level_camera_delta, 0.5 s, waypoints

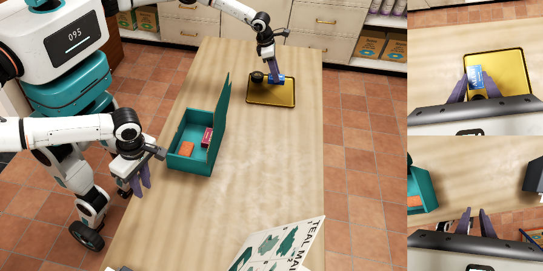R -178 777 517, 0 100 0, -53 0 -85, 26. L 309 855 1142, 37 93 -6, -16 0 -99, 44. Base. Camera 889, 0 73 68, 100 1 0

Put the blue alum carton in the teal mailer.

R500500500500500500500 L482441497501498500489 B500500500
